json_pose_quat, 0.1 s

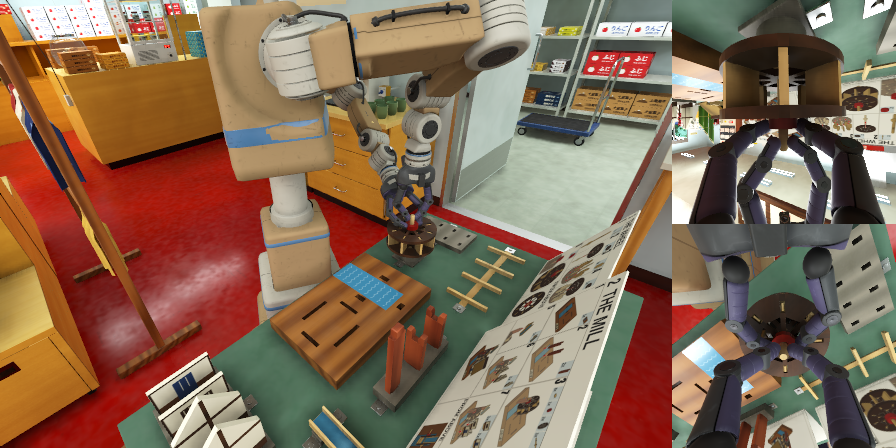R 296 -179 137, 0 0 -100, 99 -13 0, 6, tips 0 -12 145, 0 11 146. L 297 -178 114, -1 -91 -42, 100 -1 0, 25, tips 0 20 146, 0 -21 146. Base. Camera -70 -834 597, 20 81 -55, 96 -27 -4
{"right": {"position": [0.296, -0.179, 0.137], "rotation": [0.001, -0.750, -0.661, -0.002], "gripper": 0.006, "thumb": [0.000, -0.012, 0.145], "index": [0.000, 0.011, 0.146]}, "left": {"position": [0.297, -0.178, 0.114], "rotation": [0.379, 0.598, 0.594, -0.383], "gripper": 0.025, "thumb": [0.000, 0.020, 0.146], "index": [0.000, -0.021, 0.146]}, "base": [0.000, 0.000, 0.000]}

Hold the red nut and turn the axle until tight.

{"right": {"position": [0.296, -0.180, 0.137], "rotation": [0.001, -0.751, -0.661, -0.001], "gripper": 0.013, "thumb": [0.000, -0.016, 0.145], "index": [0.000, 0.016, 0.146]}, "left": {"position": [0.297, -0.176, 0.114], "rotation": [0.379, 0.598, 0.593, -0.383], "gripper": 0.010, "thumb": [0.000, -0.004, 0.135], "index": [0.000, 0.014, 0.128]}}
